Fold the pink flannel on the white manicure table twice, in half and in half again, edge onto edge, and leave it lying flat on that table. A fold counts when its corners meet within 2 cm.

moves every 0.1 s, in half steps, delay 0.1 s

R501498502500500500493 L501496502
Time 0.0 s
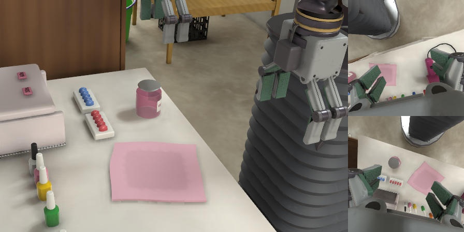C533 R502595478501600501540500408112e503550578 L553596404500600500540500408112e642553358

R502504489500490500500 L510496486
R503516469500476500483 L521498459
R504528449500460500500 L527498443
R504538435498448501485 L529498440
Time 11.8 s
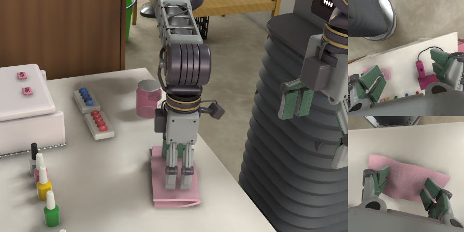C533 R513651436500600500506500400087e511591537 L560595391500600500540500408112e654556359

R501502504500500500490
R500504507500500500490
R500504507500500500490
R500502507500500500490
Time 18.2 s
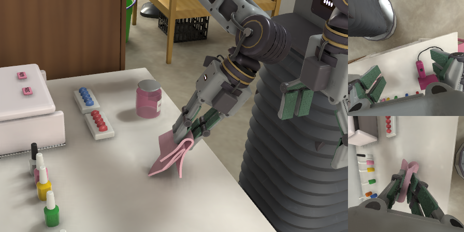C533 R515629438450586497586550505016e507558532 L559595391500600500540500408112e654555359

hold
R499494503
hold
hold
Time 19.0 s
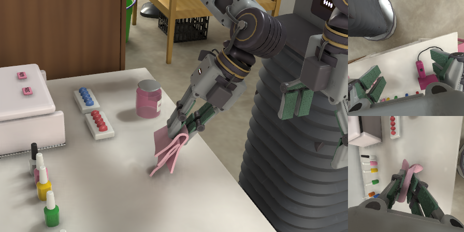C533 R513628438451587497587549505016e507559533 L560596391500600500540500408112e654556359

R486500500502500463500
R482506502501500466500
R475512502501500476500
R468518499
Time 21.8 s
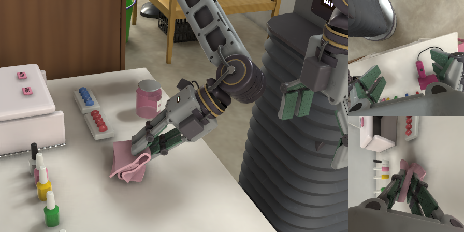C533 R497640437429570496570572504016e509563529 L559596391500600500540500408112e654556359

R516514502500500471500
R508506502501500480500
hold
hold
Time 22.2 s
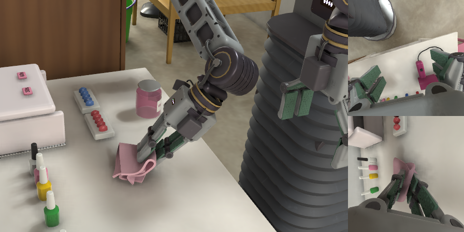C533 R500643437441581497581559505016e508566532 L559596391500600500540500408112e654556359

hold
R489502502
R475506502
R465506502499500496500
R461502499499500488500
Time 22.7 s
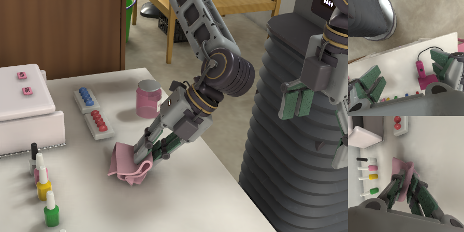C533 R496645437441581497581559505016e507566533 L560596391500600500540500408112e654556359

R460500501501500480500e496504512
R462500501501500476500e496504512
R466502499502500470500e498508508
R469506501503500464500
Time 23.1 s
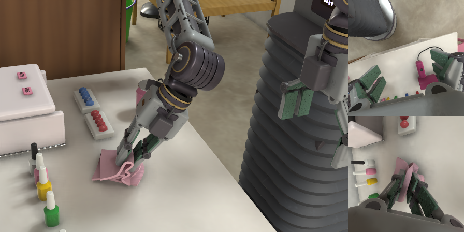C533 R487645437455589498589545505016e506567536 L559596391500600500540500408112e654556359

R476504499500500464500
R482506502501500466500
R486506504503500464500
R492506503502500467500
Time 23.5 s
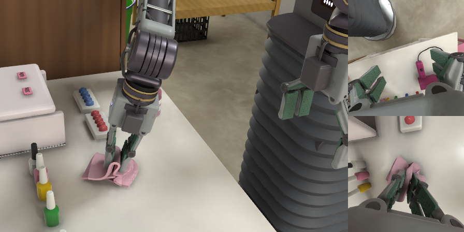C533 R482646436482598499598518505016e507572535 L560595391500600500540500408112e654556359

R495504503501500480500
hold
hold
hold
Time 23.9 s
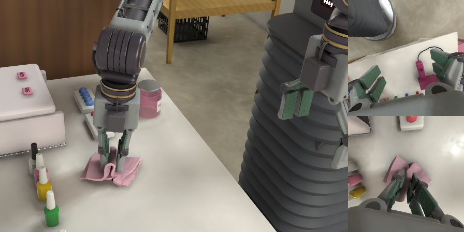C533 R481647436495600499600505506016e508573534 L559596391500600500540500408112e654556359

R502498506501500502512
R500494507500500500529
R496492505501500497500
R497488502501498494500
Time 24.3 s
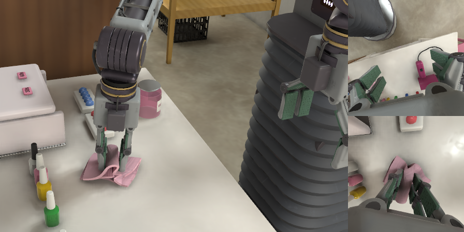C533 R481646437495600499600505506034e508573534 L559596391500600500540500408112e654556359

hold
R502494503499500498500
hold
hold
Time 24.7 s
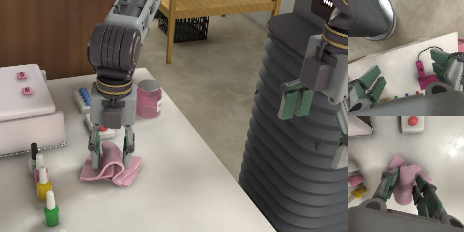C533 R481645437498600500600502506045e508573534 L560596391500600500540500408112e654556359

R501498502
R502506499502500499500
R502516499502500496500
R500518500
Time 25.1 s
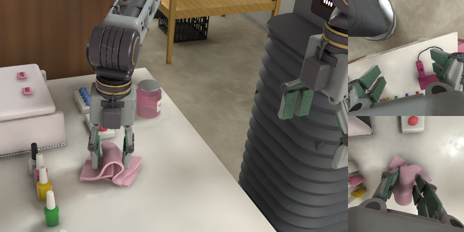C533 R481646436498600500600502506045e508573533 L559596391500600500540500408112e654556359

R499514503500502500512
R505510504
R511510505500500500521
R512508504
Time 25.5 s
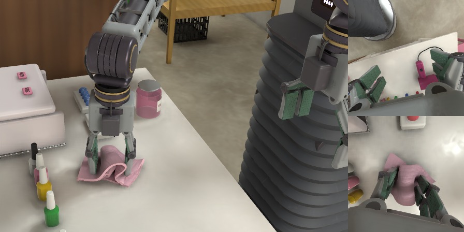C533 R481649436499600500600501505057e509575532 L560595391500600500540500408112e654556359

R512510504500500500515
R514508503e502500496
R515508504500500500512
R512510504
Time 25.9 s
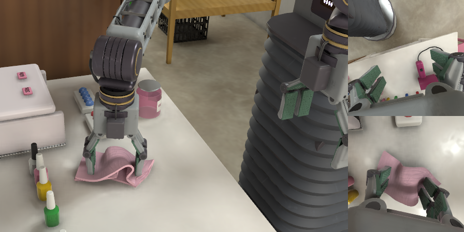C533 R483650436499600501600501505080e509575532 L559596391500600500540500408112e654556359

R511510505500500500509
R511510505
R509510503500500500508
R509510503
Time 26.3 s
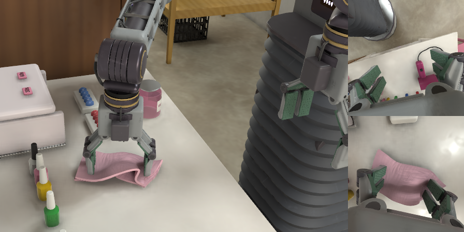C533 R485652436500600500600500505100e509576533 L560596391500600500540500408112e654555359

R509510503500500500507
R509508503
R508506504
R506504506500500500497
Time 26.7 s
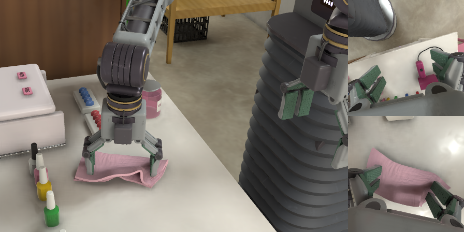C533 R486653436500600501600500505111e509576533 L560596391500600500540500408112e654555359

hold
hold
R502504503
hold
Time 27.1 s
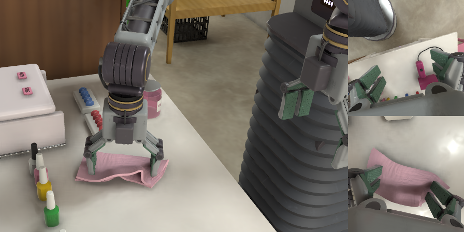C533 R487653436500600500600500505110e509576533 L560596391500600500540500408112e654555359

hold
R502492503
R504476502500500500490
R502456496500500500490
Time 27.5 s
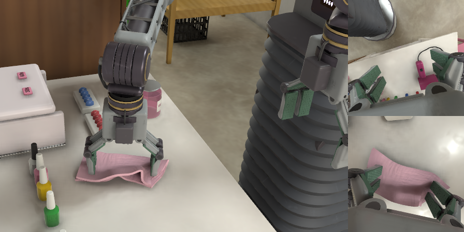C533 R487652436500600501600500505109e509576533 L559596391500600500540500408112e654555359

R502438489500500500472
R503442486
R502456489e504476485
R499476496
